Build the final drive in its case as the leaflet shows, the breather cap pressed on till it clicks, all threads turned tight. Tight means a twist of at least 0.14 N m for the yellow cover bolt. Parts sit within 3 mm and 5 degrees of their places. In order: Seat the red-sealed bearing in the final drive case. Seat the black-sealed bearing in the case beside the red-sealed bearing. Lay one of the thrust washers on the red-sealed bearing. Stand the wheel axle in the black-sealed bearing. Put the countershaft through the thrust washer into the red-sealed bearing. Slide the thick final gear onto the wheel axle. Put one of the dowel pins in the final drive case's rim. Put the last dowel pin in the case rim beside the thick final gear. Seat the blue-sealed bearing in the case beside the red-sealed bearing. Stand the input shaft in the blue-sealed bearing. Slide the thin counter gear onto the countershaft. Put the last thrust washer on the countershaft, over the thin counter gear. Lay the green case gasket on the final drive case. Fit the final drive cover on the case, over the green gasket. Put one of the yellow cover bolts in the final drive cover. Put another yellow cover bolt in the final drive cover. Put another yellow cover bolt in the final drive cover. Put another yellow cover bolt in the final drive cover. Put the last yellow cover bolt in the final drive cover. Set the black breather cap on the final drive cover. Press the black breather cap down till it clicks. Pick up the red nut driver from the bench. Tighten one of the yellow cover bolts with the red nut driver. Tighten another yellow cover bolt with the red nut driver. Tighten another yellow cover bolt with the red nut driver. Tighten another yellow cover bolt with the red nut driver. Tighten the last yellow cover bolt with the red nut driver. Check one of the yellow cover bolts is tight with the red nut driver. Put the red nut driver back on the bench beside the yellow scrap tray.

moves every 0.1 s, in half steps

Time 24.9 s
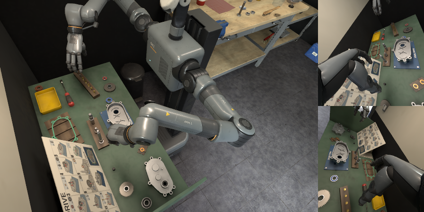C555 R421677431500600500494500400096t517487622i529606623m506607625r482607621e451637539 L482682331501600500592499460044t517498624i527418617m506456575r487460567e589650329

L452536577500498502500t500490486i500503493e471496488
L450538580500496502500t500489487i500503498e457524481
L448540584t500496499i500503499m500500499
L447542586502498502500t500491502i499512496m500500497r500500498
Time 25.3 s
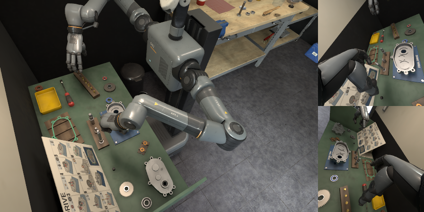C555 R421677431500600500493500400096t517487622i529606623m506607625r482607621e451637539 L472690348501600500593499462028t517485611i527424609m506456575r487460567e580654325

L447540586t500498497i500501500m500501500r500500501
L449540588500498502500t501495496i500504499m500500499r500500499
L449540588500496500500t500506497i501494502m500500502r500500501
L449540588t500503499i500497501
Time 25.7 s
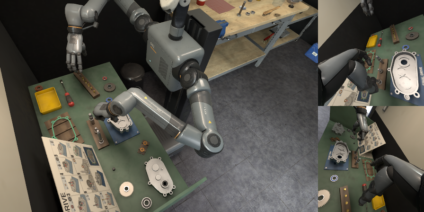C555 R421677431500600500493500400096t517487622i529606623m506607625r482607621e451637539 L460699366501600500593499464023t518482610i526429608m506456574r487460566e563667322

L453540589500498502500t499501498i500496501m500500501
L457540589
R502500500 L461540591500496502500t500499499
L465540596
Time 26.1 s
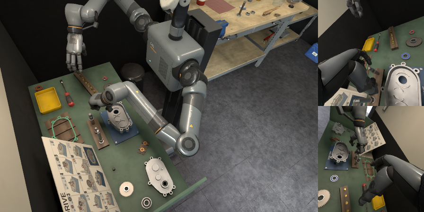C555 R421677431500600500494500400096t517487622i529606623m506607625r482607621e451637539 L451707385501600500594499466026t517483608i527425609m506456575r487460567e545679325

L471540598500498502500
L477538599500498502500
L483538599500496502500
L485538599
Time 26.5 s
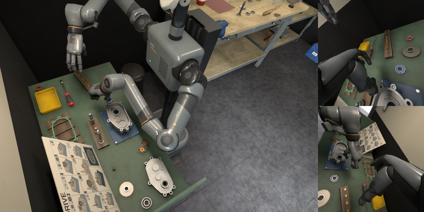C555 R421677431500600500493500400096t517487622i529606623m506607625r482607621e451637539 L445716406500600500595500468026t517483608i527425609m506456575r487460567e529688334

L485538599500498500500
L485536599500498500500
L485536599
L485536599500498502500
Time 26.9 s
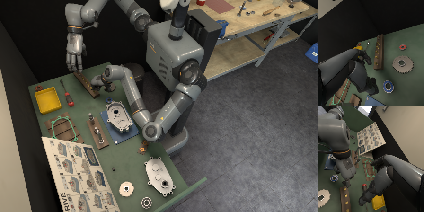C555 R421677431500600500493500400096t517487622i529606623m506607625r482607621e451637539 L441724428501600500595499470026t517483608i527425609m506456575r487460567e515695348

L487538597500496502500e451516568
L487536597
L485536595
L485534591502498500500
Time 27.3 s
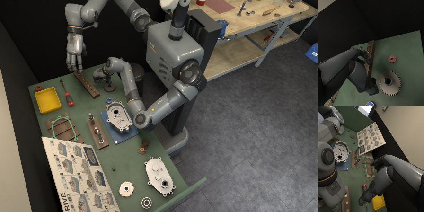C555 R422677431500600500493500400096t517487622i529606623m506607625r482607621e451637539 L438732449500600499596500471026t517483608i527425609m506456575r487460567e505698364

L488530581
L491526570500498502500
L492520552500498502500
L495514536
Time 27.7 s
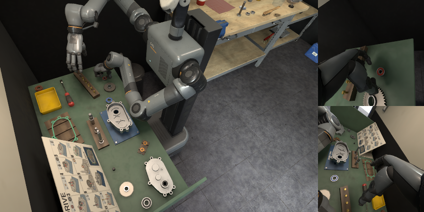C555 R422677431500600500494500400096t517487622i529606623m506607625r482607621e451637539 L435738465500600499596500473026t517483608i527425609m506456575r487460567e500699378

L497508520
L499502508
L500500502
hold
hold
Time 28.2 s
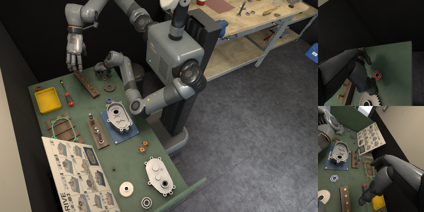C555 R422677431500600500494500400096t517487622i529606623m506607625r482607621e451637539 L435739468500600500596500473026t517483608i527425609m506456575r487460567e500700381

L502512498
L502524498502498500500
L500528498e504504498
L500528500
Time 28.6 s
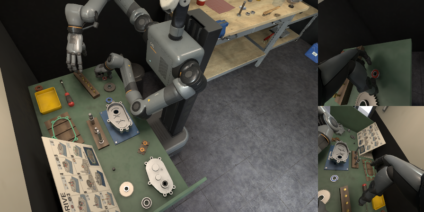C555 R422677431500600500494500400096t517487622i529606623m506607625r482607621e451637539 L435743468500600501597500474026t517483608i527425609m506456575r487460567e501701380

L500526500
L502522500
L500516500e498498500
L500514500e494490498
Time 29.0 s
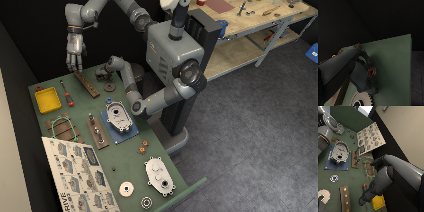C555 R422677431500600500494500400096t517487622i529606623m506607625r482607621e451637539 L435748468500600500597500474026t517483608i527425609m506456575r487460567e501701380

L500508500e494492498
hold
hold
Lt500497500i500503500
Lt500495500i500505500
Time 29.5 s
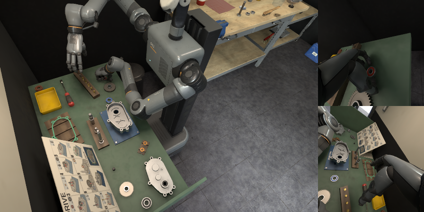C555 R422677431500600500493500400096t517487622i529606623m506607625r482607621e451637539 L435749468500600501597500474026t517483608i527425609m506456575r487460567e500700380

hold
Lt500496500i500505500
Li500505500
Li500505500
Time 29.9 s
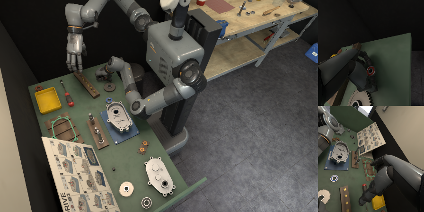C555 R422677431500600500493500400096t517487622i529606623m506607625r482607621e451637539 L435749468500600501597500474017t517478608i526432609m506456575r487460567e500700380

L500502500t500498500i500502500
Lt500500499
Lt500496499i500504498m500500497r500500497
Lt501494498i500506497
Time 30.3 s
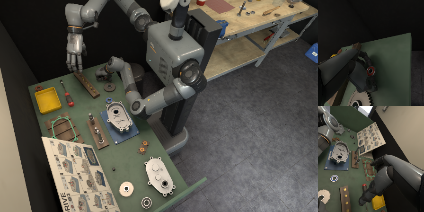C555 R422677431500600500494500400096t517487622i529606623m506607625r482607621e451637539 L435749468500600501597500474016t517477607i526433608m506456573r487460565e501700380

L500500500m500500497r500500497
L500494500t501493499i500508498m500500497r500500497
L500484500m500500497r500500497
L500474500m500500497r500500497
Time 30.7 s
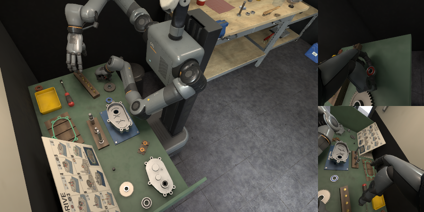C555 R421677431500600500494500400096t517487622i529606623m506607625r482607621e451637539 L435747468500600501597500474014t517476608i526434609m506456570r487460561e500700380

L500468500m500500497r500500497
L500464500
L502462500500500498500m500500497r500499497
L500476500
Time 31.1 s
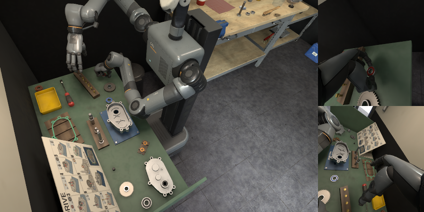C555 R422677431500600500494500400096t517487622i529606623m506607625r482607621e451637539 L435739468501600501597500474014t517476608i526434609m506456566r487459558e499698379

L500492500m500500497
Lm500499498r500499499
hold
L502498498
L505494488500502500500
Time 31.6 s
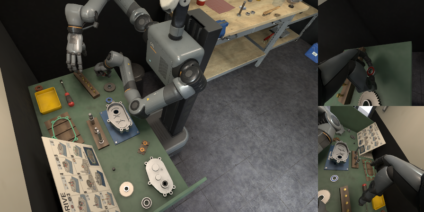C555 R421677431500600500493500400096t517487622i529606623m506607625r482607621e451637539 L435739468501600501597499474015t517476608i526434609m506455564r487458557e499698379

L508488479500504500500
L513482465500508500500
L518474451500510500500
L523466438500512500500e517484431
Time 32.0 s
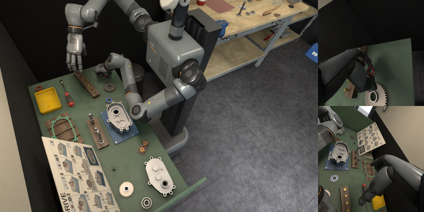C555 R421677431500600500494500400096t517487622i529606623m506607625r482607621e451637539 L438735460500600501595500469015t517476608i526434609m506455564r487458557e501698371

L527460428500516500500
L530458420500518500500
L533458414500520500500
L533464410498520500500
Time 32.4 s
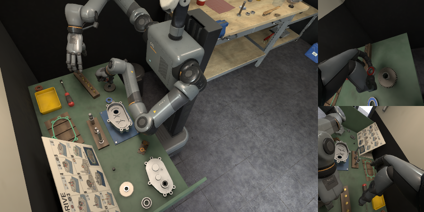C555 R421677431500600500494500400096t517487622i529606623m506607625r482607621e451637539 L444726443499600501590501457015t517476608i526434609m506455564r487458557e509693353

L535474406498518498500
L535486406500516498500
L537496405500516500500e580466426
L537500403500518500500
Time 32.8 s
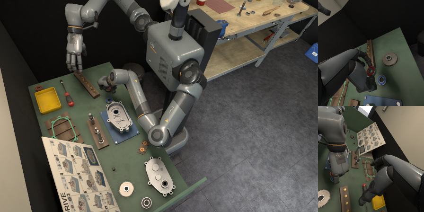C555 R421677431500600500493500400096t517487622i529606623m506607625r482607621e451637539 L452723423499600500584501445015t517476608i526434609m506455564r487458557e525687336

L535500404500520498500
L535500404500520498500
L535500404500518498500
L535500408500516498500
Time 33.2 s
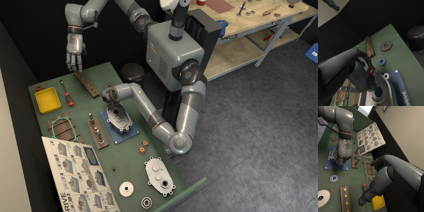C555 R421677431500600500493500400096t517487622i529606623m506607625r482607621e451637539 L460723405499600501576501435015t517476608i526434609m506455564r487458557e545677325

L533500414500516500500
L527500428500516500500
L520500441500512498500
L513500457500508498500
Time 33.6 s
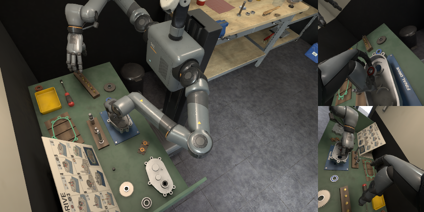C555 R422677431500600500494500400096t517487622i529606623m506607625r482607621e451637539 L467723386499600501567501426014t517476608i526434609m506455564r487458557e558666322

L510500473
L505500486498502500500
hold
hold
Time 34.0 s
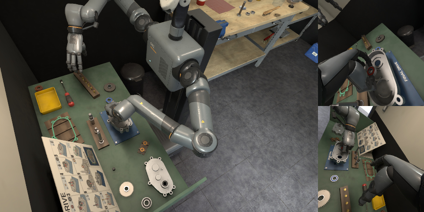C555 R422677431500600500493500400096t517487622i529606623m506607625r482607621e451637539 L468723383499600500565501424014t517476608i526434609m506455564r487458557e561664322

L500500500
L500502500
L500512500
L500524500500500502500
L498530500498500504500
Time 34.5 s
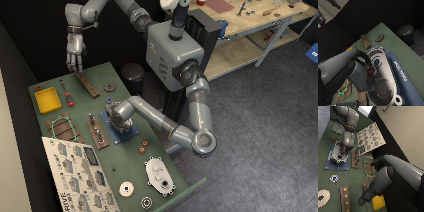C555 R422677431500600500493500400096t517487622i529606623m506607625r482607621e451637539 L468726383499600500565501424014t517476608i526434609m506455564r487458557e561666322

L498528500498500504500
L500520502
L500514502t501495498i499506497
L500508500t501498499i500502499
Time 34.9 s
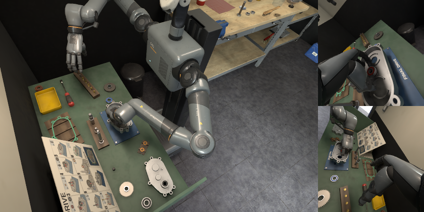C555 R422677431500600500494500400096t517487622i529606623m506607625r482607621e451637539 L468731383497600499565501424014t517475608i526434609m506455564r487458557e561669322

Lt500501500i500499500
Lt500502500i500499500
Lt500503500i500499500
Lt500503500i500498500
